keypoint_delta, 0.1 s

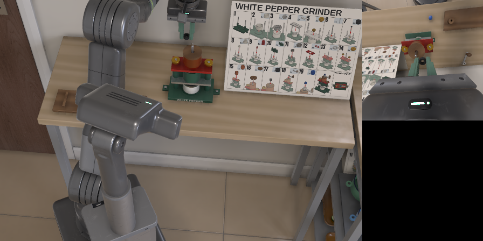R 26 1120 1151, 0 100 0, -100 0 9, 18. Base. Camera 1372, 1 80 59, 100 -1 0

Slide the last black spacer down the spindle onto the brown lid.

R517502493484499502519500499
